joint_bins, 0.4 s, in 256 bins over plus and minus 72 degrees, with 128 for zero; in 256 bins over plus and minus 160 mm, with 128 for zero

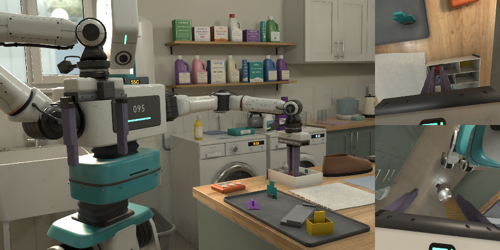R joints 2 130 30 130 -40 85 -132, 269 -258 1132, 0 0 -100, 0 100 0, 128. L joints 96 84 -102 80 -88 85 -123, 402 588 913, 1 0 -100, -88 48 -1, 13. Torso joints 371. Base. Camera 893 -782 1279, -58 80 -11, 81 58 -4

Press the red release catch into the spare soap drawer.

128 128 128 128 128 128 128 255 127 128 128 128 128 127 128 0 128 128 128 128
